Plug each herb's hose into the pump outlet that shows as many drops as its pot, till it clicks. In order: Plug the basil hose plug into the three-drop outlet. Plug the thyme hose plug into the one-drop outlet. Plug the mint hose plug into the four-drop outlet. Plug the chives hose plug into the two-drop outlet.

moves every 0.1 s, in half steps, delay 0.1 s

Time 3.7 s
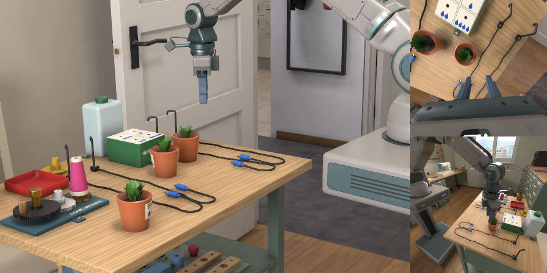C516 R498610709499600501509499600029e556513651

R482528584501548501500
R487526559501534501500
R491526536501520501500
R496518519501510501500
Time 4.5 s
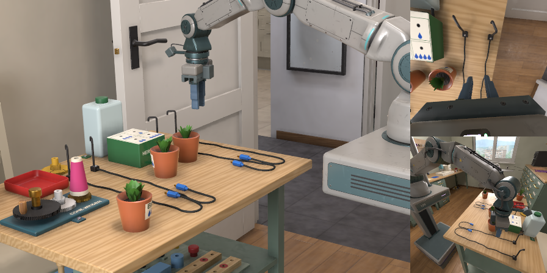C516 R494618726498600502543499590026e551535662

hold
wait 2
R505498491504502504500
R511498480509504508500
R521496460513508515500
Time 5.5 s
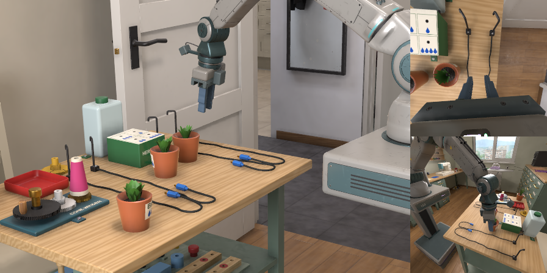C516 R500618716484597516550494586026e556513650

R553498407528518540500
R556502407528518540500
R555510412525518537500e579470532
R545524422520514535500e558506564
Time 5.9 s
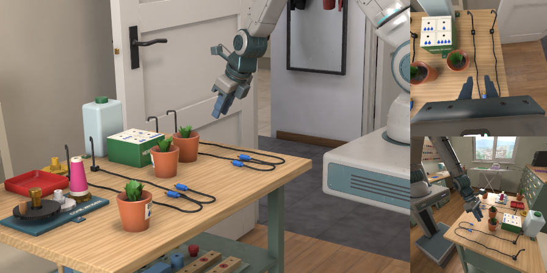C516 R510617697462584537562493578026e570496642

R536542435517510532500e534542589
R524556448512506525500e506568596
R517566464509504517500e495586594
R510554477506502511500e491578574
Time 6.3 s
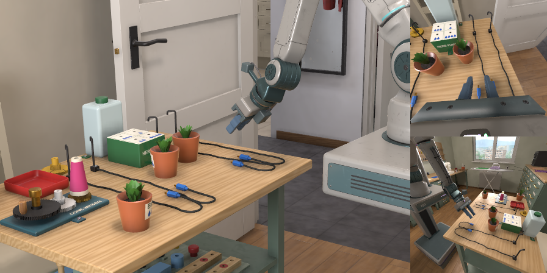C516 R518625683449569551569498572026e578502658

R507538487503502508500e493556546
R504520496
R501510499
R500504500
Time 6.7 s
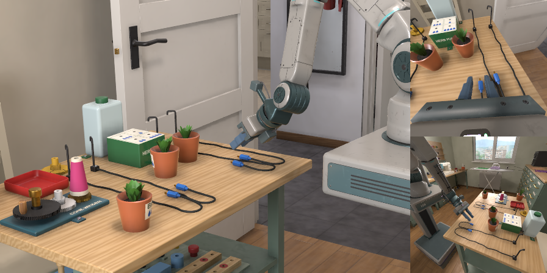C516 R520634680446564554570500571026e576514668

hold
hold
R500502500
R500508503
R500518503e504526523
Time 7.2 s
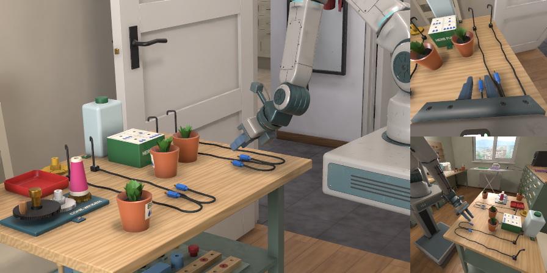C516 R520634680446564554570500571026e576515669

R500532506500498500500e511544538
R500544506e504554539
R500544506
R499536501
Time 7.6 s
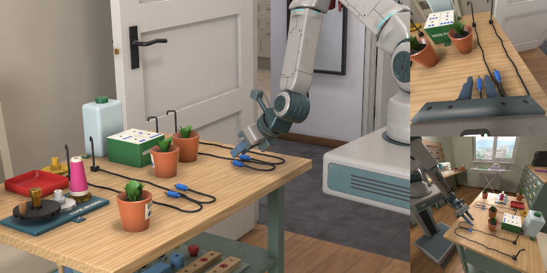C516 R520640681445564553570500572026e577522675

R500524500
R500514500
R500506500
hold
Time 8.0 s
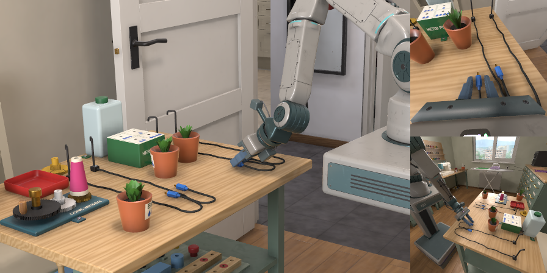C516 R520646681445564553570500572026e575528677

hold
R500500500500500500474
hold
hold
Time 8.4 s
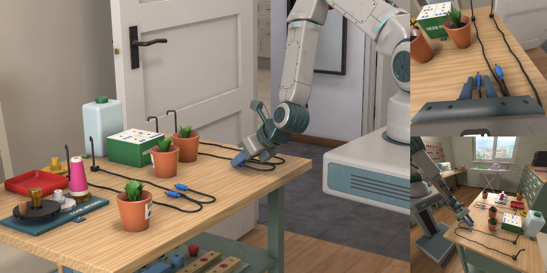C516 R520646681445564553570500572014e575528678

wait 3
R500490500501498499500
R500476500504494496500
R497454500510488490500
R494436503515480484500
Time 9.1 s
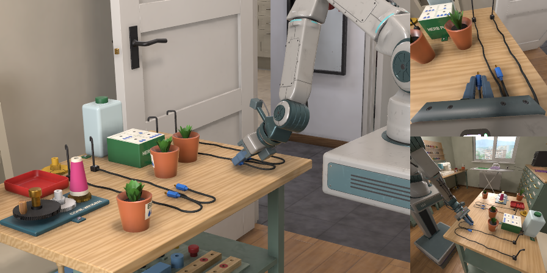C516 R520644681445565553568498573014e576526676

R489424506526466472500
R483422509535452462500
R472424512542440455500
R465430514546436450500
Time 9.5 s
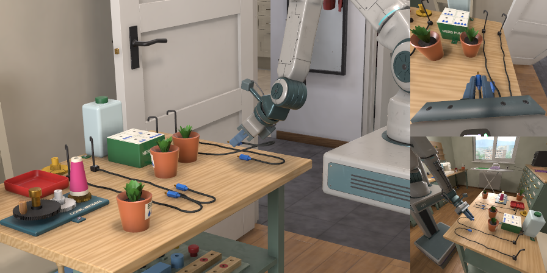C516 R518630682445566552548474584014e576508664

R454442517548432449500
R441456516549430447500
R429468518549430450500
R419476517549430450500
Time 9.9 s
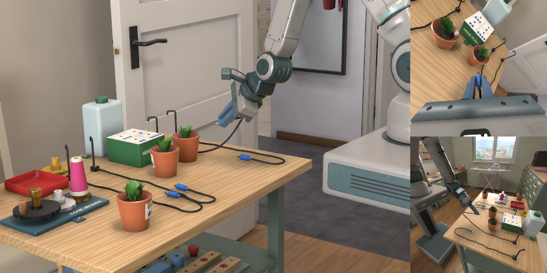C516 R508617685445569548491438578014e573497646

R414482516549428450500e440510439
R411486516548428452500e438518443
R409492516548428454500e437528456
R404500515548426454500
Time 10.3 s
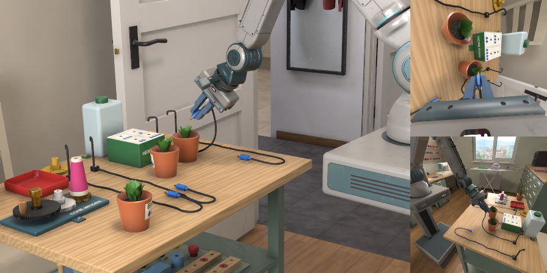C516 R491613688446572545437431535014e561498634

R400508514548426454500
R399514512546426456500
R399516515547426459500
R402520518544430462500
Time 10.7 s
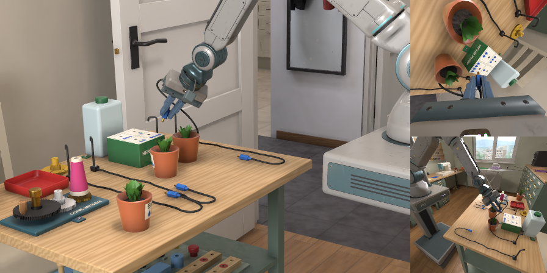C516 R470614691448574542415455473014e549507629

R409522522537438466500
R416522526531446472500
R430522528525460479500
R446524526515472487500
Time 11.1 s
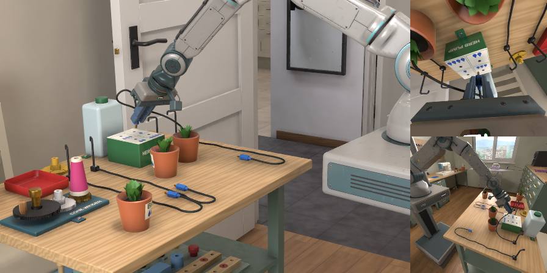C516 R451618695448576539431490429014e541521636

R465518517508486494500
R483512512
R492504503500498500500
R496502502
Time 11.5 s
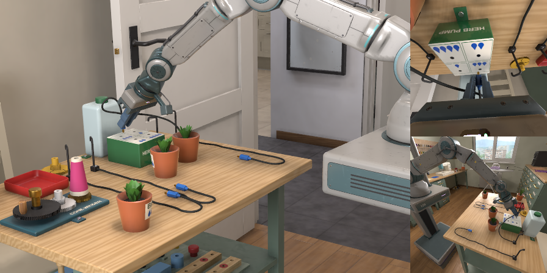C516 R443622699449577539440500420014e538531641

R500500503500500500500
hold
hold
hold
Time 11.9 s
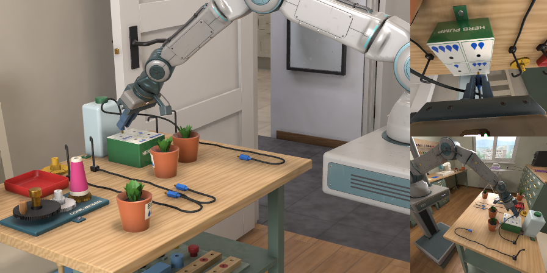C516 R442623700449577538440500420014e538532642

hold
R498506496
R495510493
R493512496
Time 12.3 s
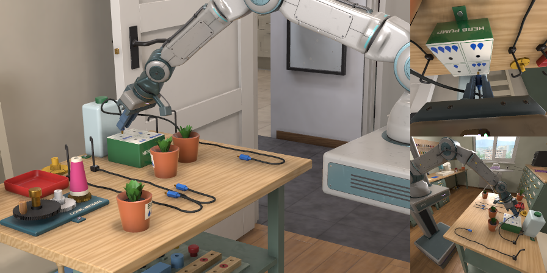C516 R442623699449577538440500420014e538532642

R492510503
R496512504
R500514500
R501524499499500499500
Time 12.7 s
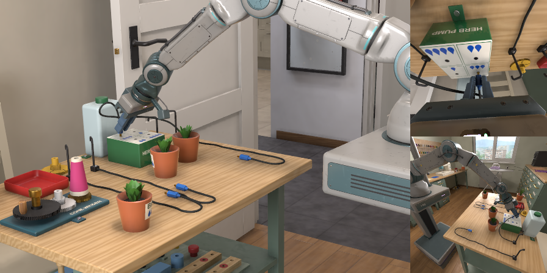C516 R441625699448577538440500420014e537534642

R501538499497500494500
R501548499495500493500
R501556499495500493500
R501550499
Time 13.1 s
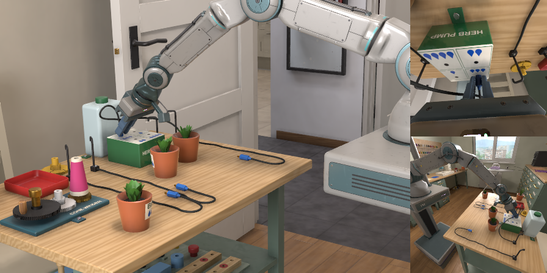C516 R441628699449577538440500420014e536536642

hold
R503536500495500493500
R503524500497500494500
R503514500497500497500
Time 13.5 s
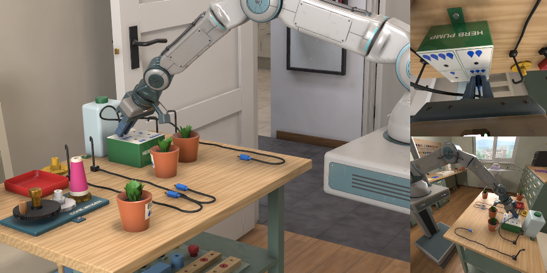C516 R441628699448576539440500420014e536537642

R500504500499500499500
R500500500
R500498500
hold
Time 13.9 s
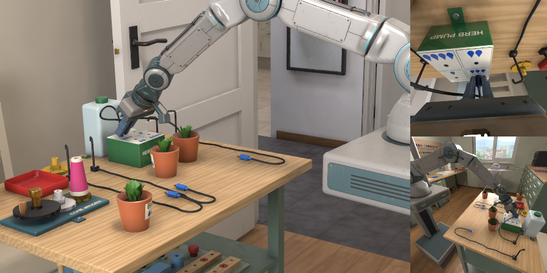C516 R441628699448576538440500420014e536536642

hold
hold
R500500500500500500514
R501500499
R508498494
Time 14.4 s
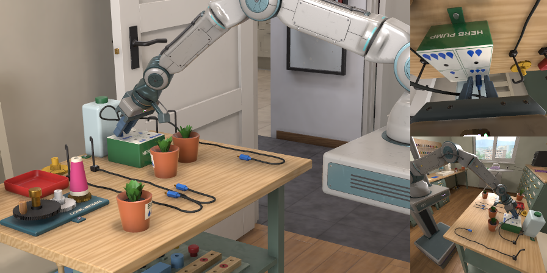C516 R441627699448576538440500420028e536536642

R517494488
R529484478504496498500
R541474464510488495500
R555462450519474488500
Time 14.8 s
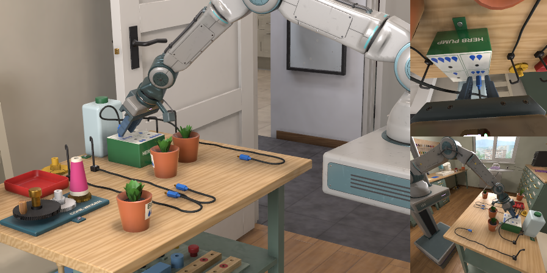C516 R445626696448576539442502419028e537531639

R564454440530458479500
R565454432543442472500
R561458428552432464500
R553470429558426461500
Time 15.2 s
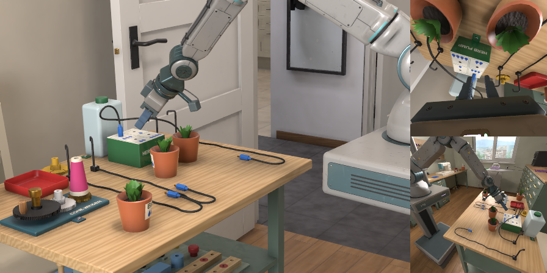C516 R458617683447575540473530408028e541515625

R545480430559424460500
R540492433561426458500e487510355
R536498435561428458500
R533502435561428458500
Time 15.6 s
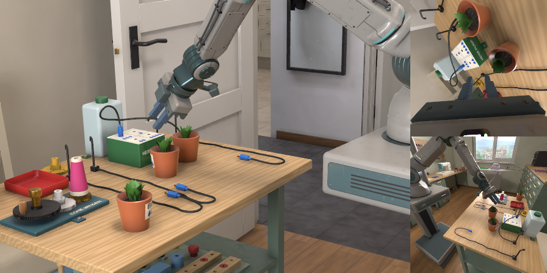C516 R467613669446572543532565431028e541510599

R533502438561428458500
R534504436561430458500
R533506435562430457500
R532510437562432457500e520600363
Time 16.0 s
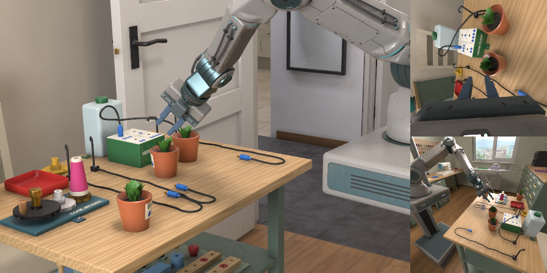C516 R474614655444569546574566490028e540521569

R532520442562434457500e526616372
R529540448559438457500e526638390
R525560458554442460500e528654406
R519574468547450464500
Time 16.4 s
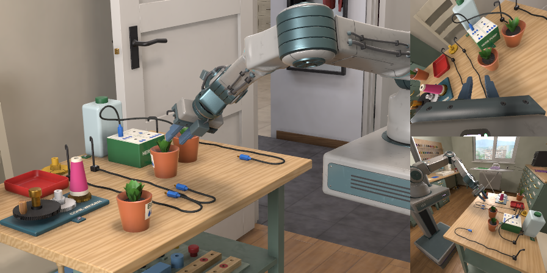C516 R481620643443566549580532550028e545544543

R515578478539460470500
R509560487526474481500
R505540494515484490500
R503520497507492495500
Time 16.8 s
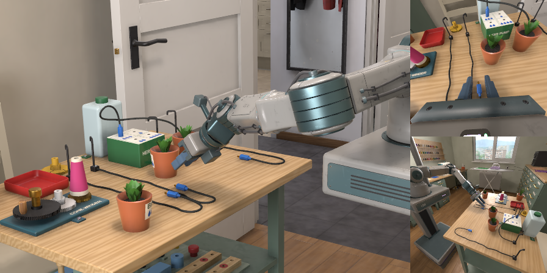C516 R483634639442564550568503574028e550572532

R501510499503496497500
hold
hold
hold
R500508500
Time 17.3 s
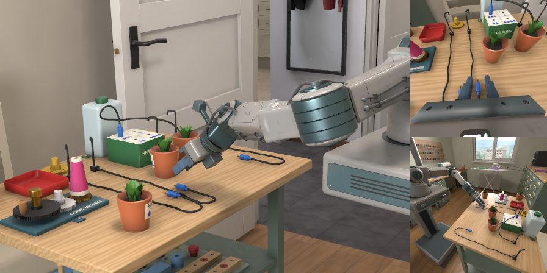C516 R484636639442564550566500576028e551576532

R500516497
R501530496
R500538494
R501538496
